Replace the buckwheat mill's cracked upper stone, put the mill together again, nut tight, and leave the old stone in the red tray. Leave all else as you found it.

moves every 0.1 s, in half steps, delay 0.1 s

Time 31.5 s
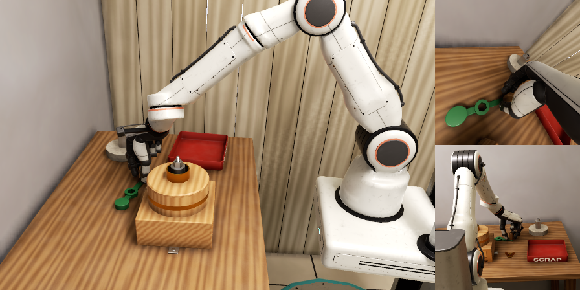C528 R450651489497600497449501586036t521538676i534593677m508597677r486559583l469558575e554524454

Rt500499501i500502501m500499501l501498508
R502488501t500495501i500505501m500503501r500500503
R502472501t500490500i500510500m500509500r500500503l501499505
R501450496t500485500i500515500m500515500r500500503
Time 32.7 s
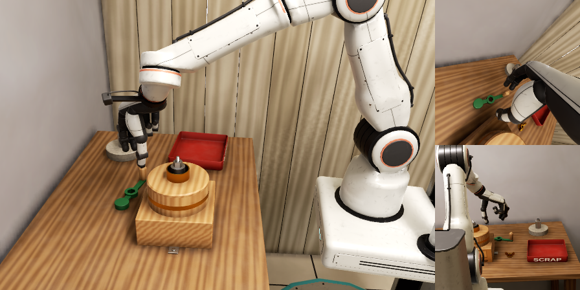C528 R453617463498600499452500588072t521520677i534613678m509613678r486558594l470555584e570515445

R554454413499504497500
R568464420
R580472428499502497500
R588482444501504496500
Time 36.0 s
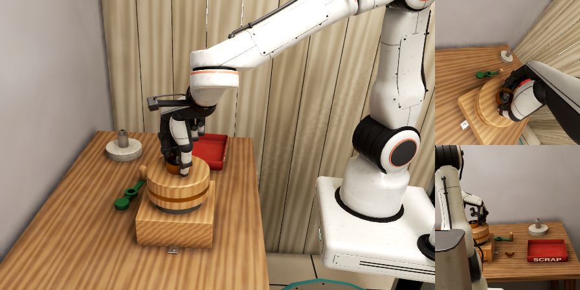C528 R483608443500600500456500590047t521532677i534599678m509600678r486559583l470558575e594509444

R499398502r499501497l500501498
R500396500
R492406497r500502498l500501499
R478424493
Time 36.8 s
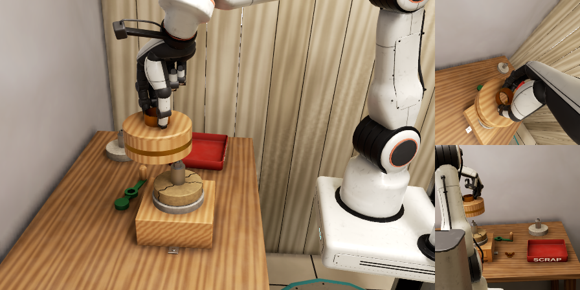C528 R467580437501600500456500590047t521532677i534599678m509600678r486561580l469560572e583511441

R415550472
R423562475
R431572478
R437580479
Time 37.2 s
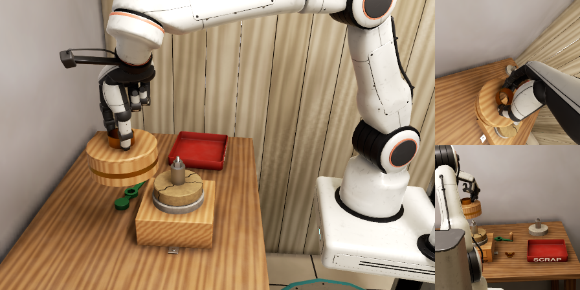C528 R449594431502600501456500590047t521532677i534599678m509600678r486561580l469560572e565519435

R445584482
R452588485499502504500
R456592487
R460592488
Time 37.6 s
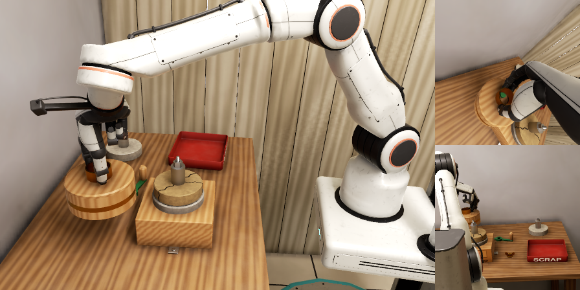C528 R437613427501600501457500590047t521532677i534599678m509600678r486561580l469560572e551528430

R466586489499500502500
R474574492
R483554496
R491534499
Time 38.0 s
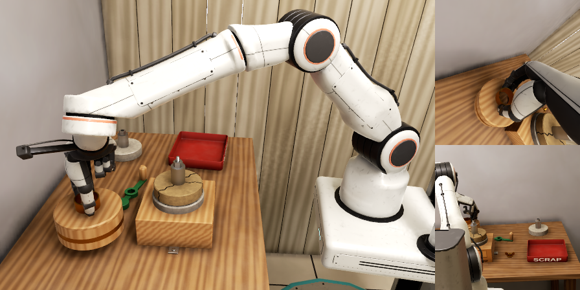C528 R431630425501600501457500590047t521532677i534599678m509600678r486561580l469560572e543537427

R497512501t504532492
hold
hold
R502496501
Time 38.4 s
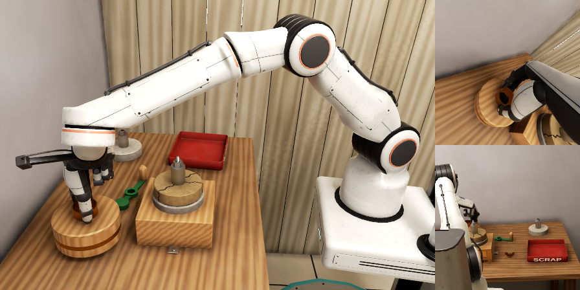C528 R430632425501600500457500590047t522532677i534600678m509600677r486561580l469560572e542538427

R502500501499500502500
R503510502
R503520502497500501500
R503520502
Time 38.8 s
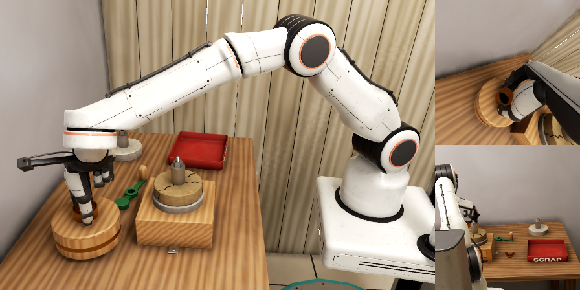C528 R430635425500600499457501590047t522532677i534600678m509600677r486561580l469560572e542538427

R503518502t502523495i498488497m499490497
R502510501t500507499i499496499m500497499
R503508502t500499500i500501500m500501500
Rt500499500i500502500m501502500
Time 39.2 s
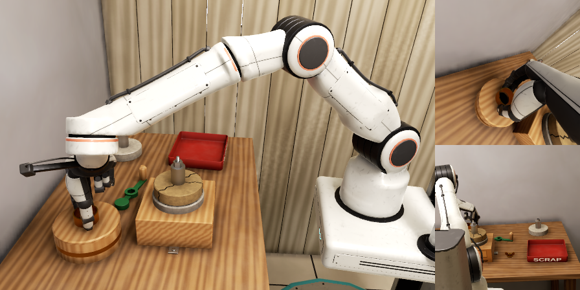C528 R430637425499600499457501590050t522529677i534600678m509601677r486561580l469560572e541538427

Rt500499500i500502500m500502500
Rt500498500i500503500m500503500
Rt500494500i500508500m500507500r500499502l500499502
Rt500488499i500515500m500514500r500499505l501497504
Rt499487499i500515500m500514500r500498505l501497508
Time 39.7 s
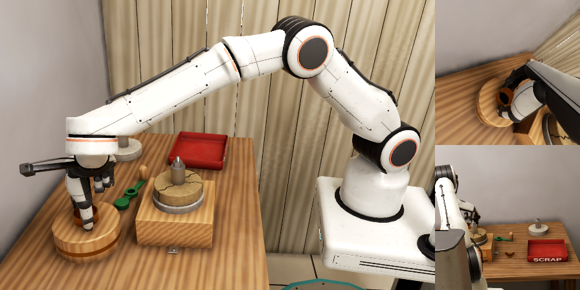C528 R430637425499600499457501590062t522524677i534607678m509608677r486560582l469558574e541539427

Ri499513500m500512501r500498509l500499505
R503498502t500499500m500508501l500500503
R503484502t500503501r500499507l501500502
R514466504t500508501i500493501m500495501l501499505
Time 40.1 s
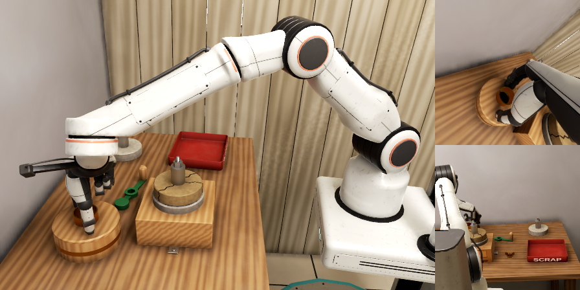C528 R430636425500600499457501590081t521518676i533620678m509620678r486557591l469557580e542538427

R532448510i501488500m500489500
R552440516i501488500m500488500r500500501
R569440520t500503500i500495500m500495500
R581442523t500503500i500497500m500496500
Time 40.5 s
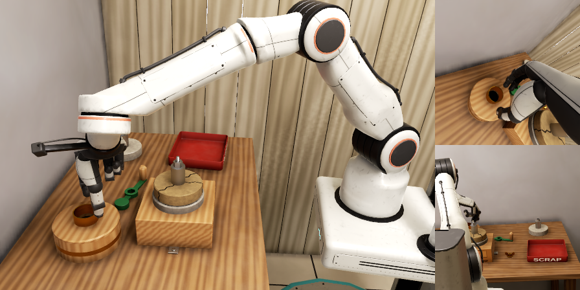C528 R440625428499600499457501590062t521524677i534607678m509608678r486557594l469556584e552528430

R587444525501500498500t500499500i500499500m500499500
R590446524t500505499i500496499m500496499r500500498l501500499
R590448524t500501500i500499500m500499500r499500500l501500500
R591452525502500497500t500505500i500499500m500498500r500500499
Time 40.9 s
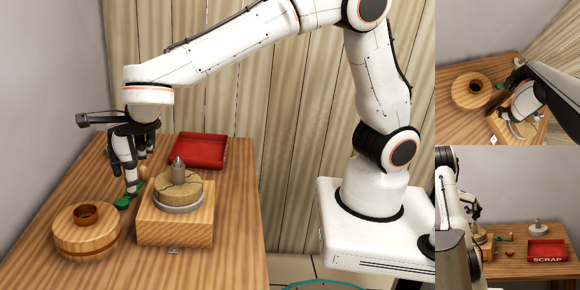C528 R459613433499600499457500590056t522528676i534604677m509605677r486557593l470556584e571516436

R591454525t500499500i500502500m500501500r500500501
R587460525i500501500m500501500
R581466523
R567474519
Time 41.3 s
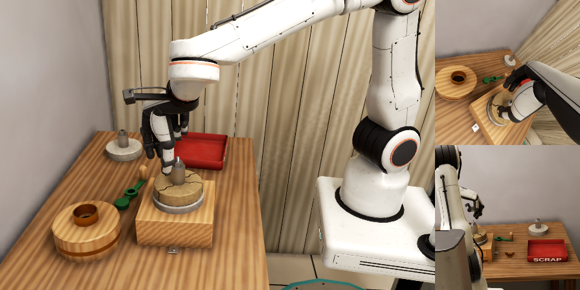C528 R477605438499600500457500590057t521527676i534606678m509606678r486557594l470556584e589510442

R547484512
R529492507
hold
hold
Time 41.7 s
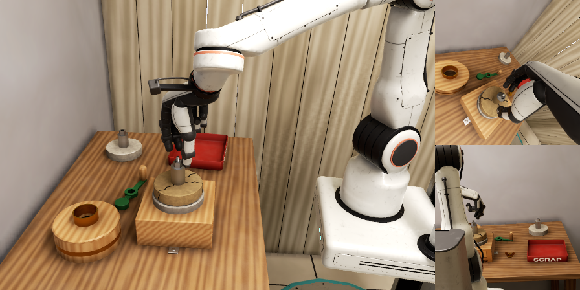C528 R484603439500600500457500590058t521527676i534606678m509606678r486557594l470556584e596509445

hold
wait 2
R501500503
hold
hold
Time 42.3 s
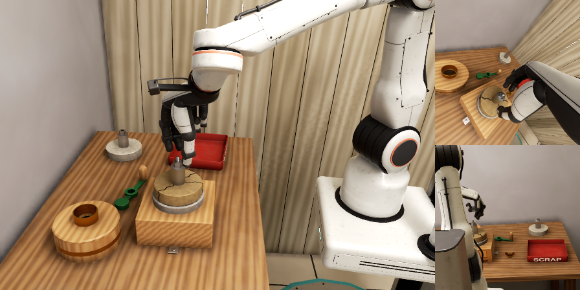C528 R484603440500600500457500590058t521527676i534606678m509606678r486557594l470556584e595509444

hold
R498508511t500505500i500496500m500495500
R494520520
R494540520i500496500m500495500
R494554516t500504500i500496500m500495500
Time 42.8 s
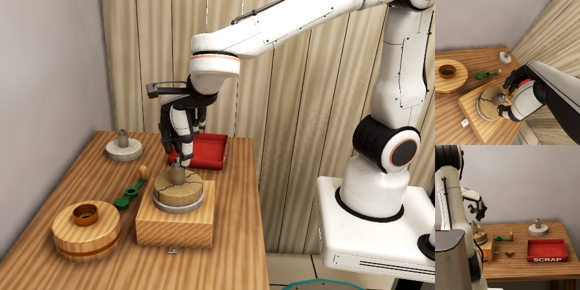C528 R483608442501600500457500590049t522531676i534602678m509601678r486557594l470556584e593509444

R499560509i500496500
R501554503t500503500i500496500m500495500
R502538501t500503500i500496500m500495500
R502522501t500504500i500496500m500495500
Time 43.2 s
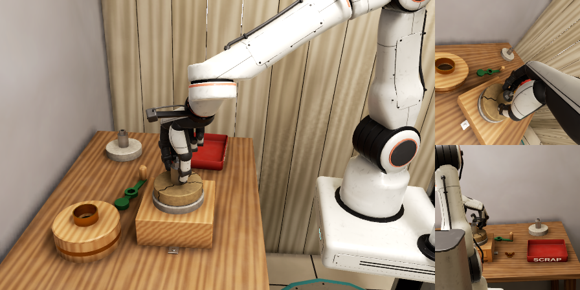C528 R482619443501600500457500590040t522535676i534597678m509595678r486557594l470556584e589510443

R503510502i500496500m500495500
Rt500504500i500496500m500495500
Rt500504500i500496500m500495500
Rt499499500i500496500m500495500
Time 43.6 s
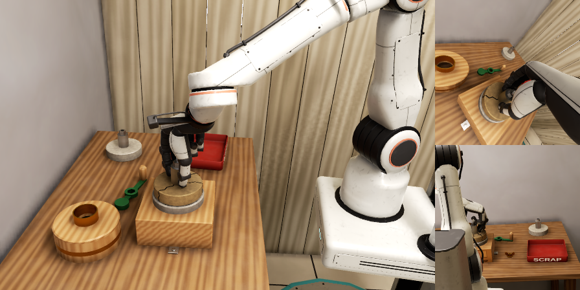C528 R483621443500600500457500590031t522538677i534592678m509589678r486557594l470556584e589510443

Ri500496500m500501500
Ri500496501m500501500
Ri500499500
R500498500t501515497i499495498m500492497r500500498l500500499
R500496500t502526493i498489496m499487495r500500496l500500496
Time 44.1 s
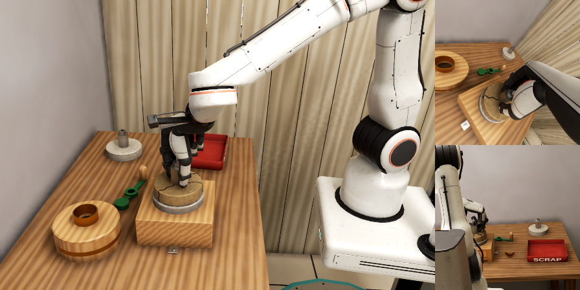C528 R483621444500600500457500590030t521537677i534589678m509589678r486557594l470556584e588510443

R502494501t502518495i498492497m500490496r500500496l501500496
R502492501t502520495i498491497m500490496r500500496l501501496
R502490501t502523493i498489496m500489495r500500496l501501496
R502488501t502527492i498487496m499487495r500501496
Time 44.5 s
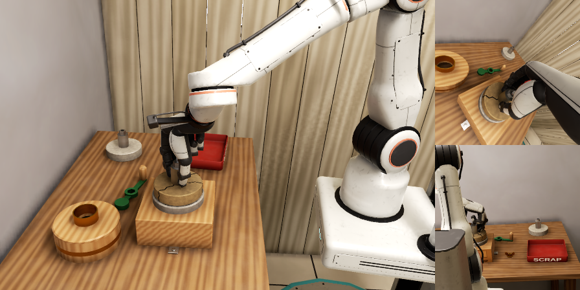C528 R483621443500600500457500590026t521540676i533588678m509587678r486557589l470556580e589510443

R499486502t503531490i498485495m499485494r500501496l500501497
R499484502t503534488i497483494m499483492r500501496l500501497
R502482501t504536487m499483492r500501496l500501497
R502480501t504538487i497481494m499481492r499501496l500501497
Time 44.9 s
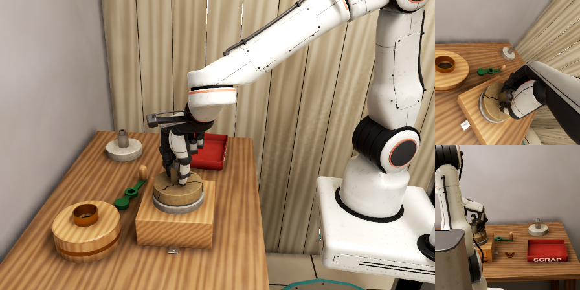C528 R482620443501600500457500590025t521541676i533588678m508586678r486558583l470558575e589510443

R501476503r499501497
R501474503
R502470501t504538486i497481493r500502499l500501499
R502466501
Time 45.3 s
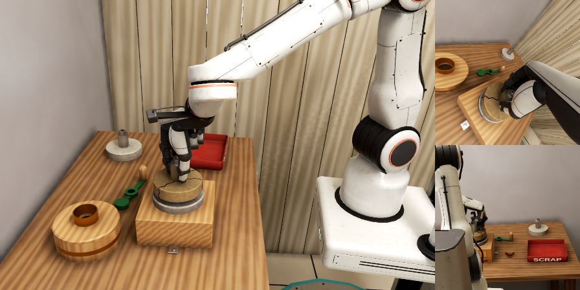C528 R483617443501600500457500590024t521541677i534587678m508585678r486559580l469559573e590509443

R501462503
R501450503
R502446501
R502446501
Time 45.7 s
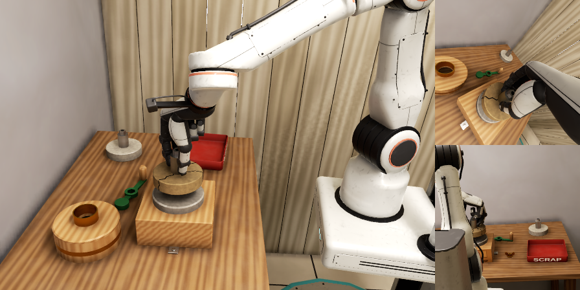C528 R483610443500600500457500590024t521541676i534587678m508585678r486560580l469560572e593509444

R502448501
R502450501
R502452501
R502454501
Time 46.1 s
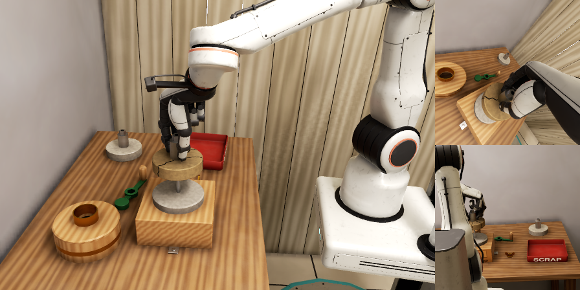C528 R482601443500600500457500590024t520541676i534587678m508585678r486560580l469560572e596509445

R502456501
R503458502
R502464501
R502470501
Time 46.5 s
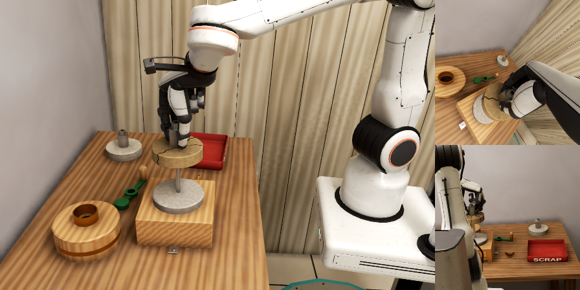C528 R482593443500600500457500590024t520541676i534587678m508585678r486560580l469560572e597508445

R502478501
hold
hold
hold
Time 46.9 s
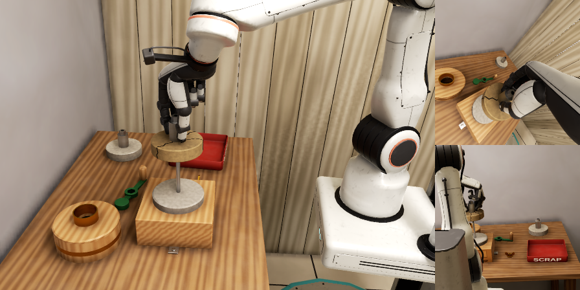C528 R482591443500600500457500590024t520541676i534587678m508585678r486560580l469560572e597508446

R503492502
hold
hold
R503492502
hold
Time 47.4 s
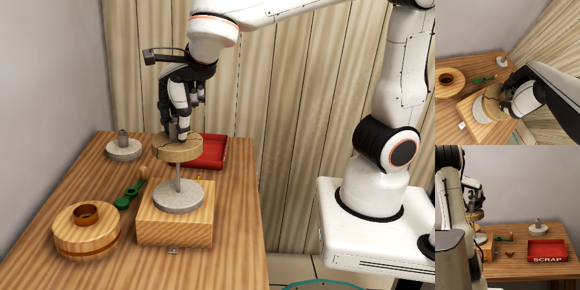C528 R482591443500600500457500590024t520541676i534587678m508585678r486560580l469560572e598508446

R503490502
hold
hold
R503484502
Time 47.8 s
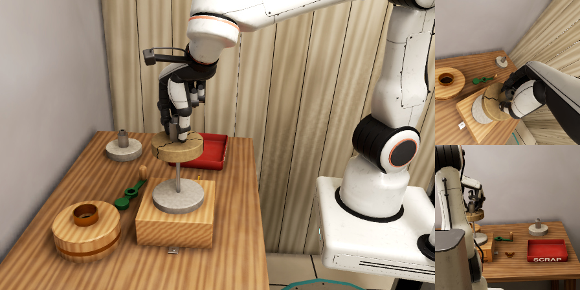C528 R483591444500600500457500590024t520541676i534587678m508585678r486560580l469560572e598508446

R502478504
R504470512
R504466522
R507466541
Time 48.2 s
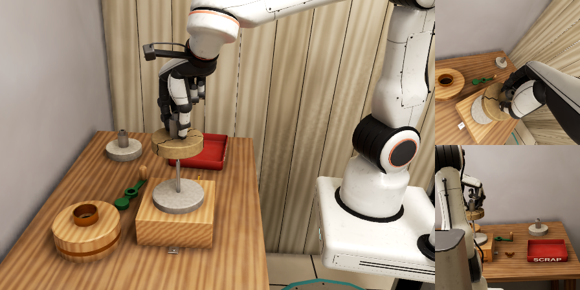C528 R483588445500600500457500590024t520541676i534587678m508585678r486560580l469560572e599508446

R509474559
R511490577502502501500
R512506590502504501500
R513520595
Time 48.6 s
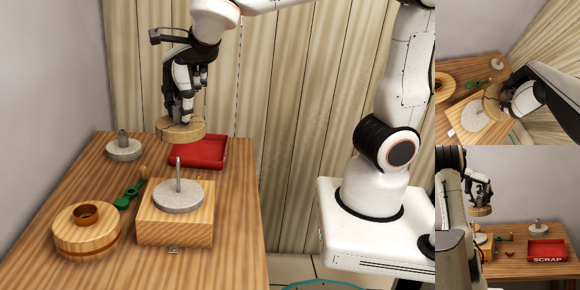C528 R484586459500600500457500590024t520541676i534587678m508585678r486560580l469560572e603508448

R512528597502504501500
R511534594
R511538592502504501500
R514542591
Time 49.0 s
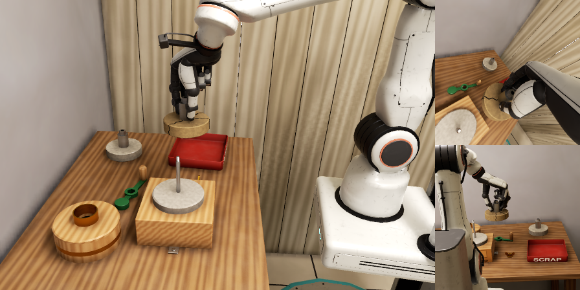C528 R486594479501600500459501591024t520541676i534587678m508585678r486560580l469560572e604508448

R512546590503504502500
R511548587503504502500
R511550584503504502500
R511550584503504502500
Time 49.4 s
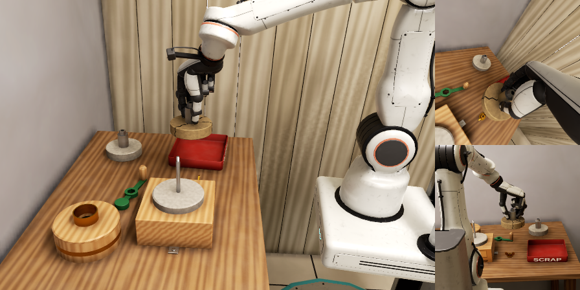C528 R488606498500600500462501592024t520541676i534587678m508585678r486560580l469560572e599508449

R511552584503504502500
R511552584503504502500
R510552582503504502500
R511548577t505538486i496480492r499501499
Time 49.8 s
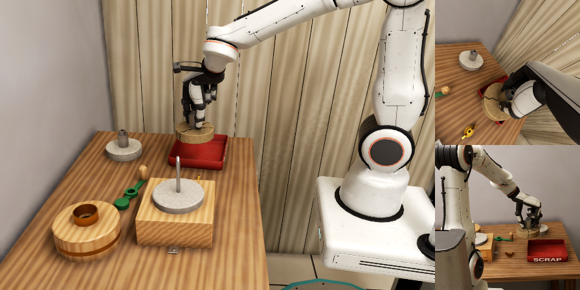C528 R490619517500600500464500593024t520541676i534587678m508585678r486560580l469560572e591509454

R510542572502504501500
R509532559
R507524548
R505512532
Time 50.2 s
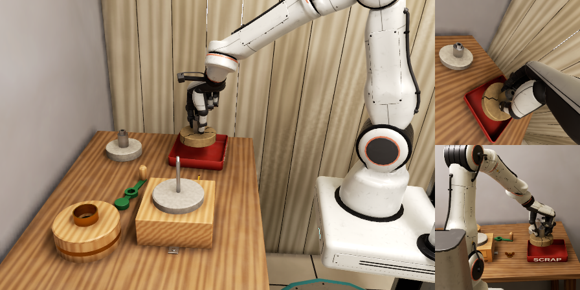C528 R492630531500600500465500594024t520541676i534587678m508585678r485561579l469560572e584512460

R503504521
R502498511
hold
hold
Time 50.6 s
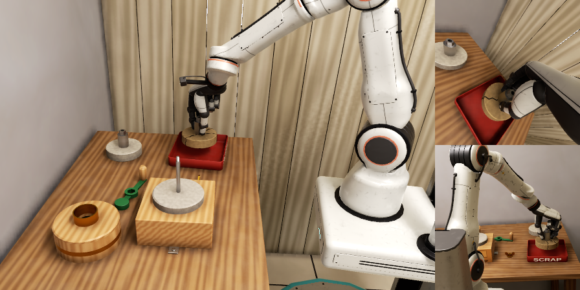C528 R492632536500600500466499594024t520541676i534587678m507585678r485561579l469560572e582512462

hold
R502490497502500501500
hold
R501498498
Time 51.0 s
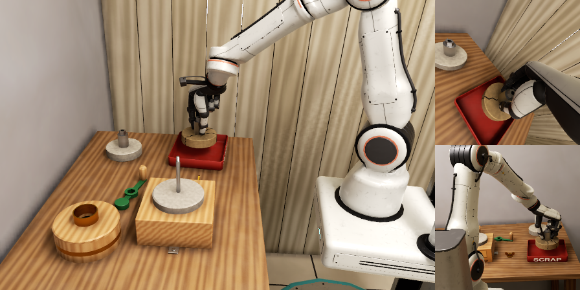C528 R492632536499600501466498594024t520541676i534587678m507585678r485561579l469560572e582512461

R501514498501500498500
R502530497
R502540497
R501536498
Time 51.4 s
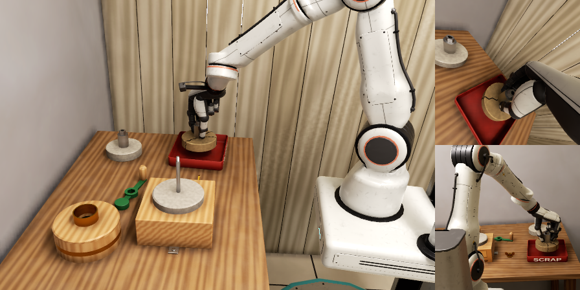C528 R492638536500600502466498594024t520541676i534587678m508585678r485561579l469560572e578514463

R503526499
R503518499t502520495i498490497m501490496
R503508499t500501500i500499500m500499500
R504506498t500499500i500501500m500501500
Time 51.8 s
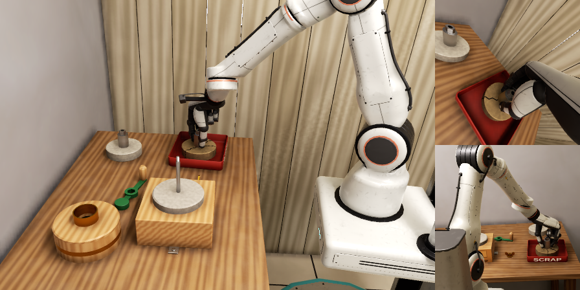C528 R492644536500600502466498594025t520540677i534587678m508585678r485561579l469560572e576515465

R504506498t500499500i500502500m499502500
Rt500499500i500503500m500502500
Rt500498500i500503500m500503500
Rt501493500i500509500m500512500r500500504l501497503
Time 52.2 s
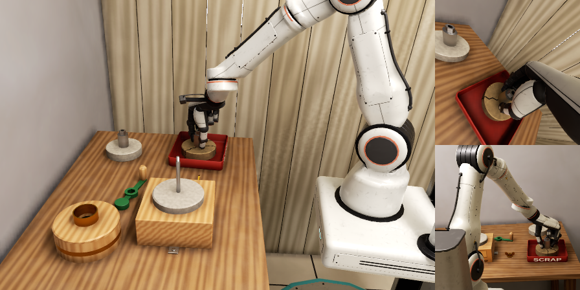C528 R492645536500600502466498594030t520538677i534590678m507588678r485561579l469560572e575515465

Rt501487500i499513500m501516500r500498505l500498504
Rt501483500i499513500m501515500r500497510l501497508
Rt501485499m501508499l501499505
R501498498t501490499i500503500r500500505
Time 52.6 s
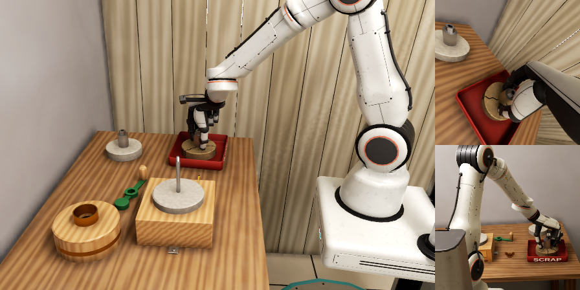C528 R492645536500600502466498594058t521525677i533604678m508605678r485558587l469556579e575515465

R501484498r500500503l501500502
R501464498t500502500r500500503l501500502
R503444499t499507501r500500503l500500502
R497438501t499508501r500499502l500500503
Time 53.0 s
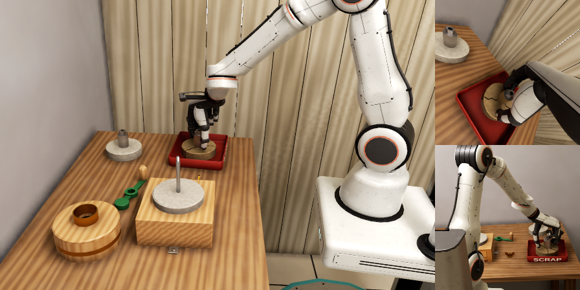C528 R492640535500600502466498594065t522520676i534606678m509607677r486558592l470556582e579513463

R478446497
R453460495
R428476493498500499500l501499501
R407484491
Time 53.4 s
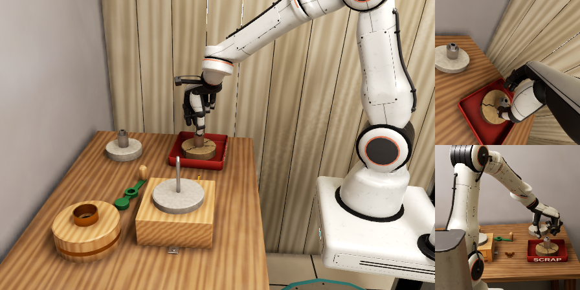C528 R485630535500600502466498594058t521527677i534606678m509607677r486557594l469556584e577514463

R399490490
R397492489
R399494490499498502500
R399496490
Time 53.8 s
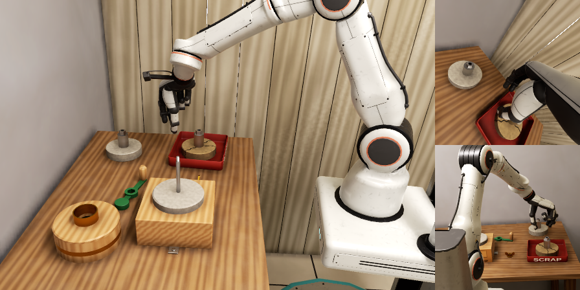C528 R463628533501600501466499594058t521527677i534606678m509607677r486557594l470555585e562522466

R399498490
R401500489
R410502490
R422502491
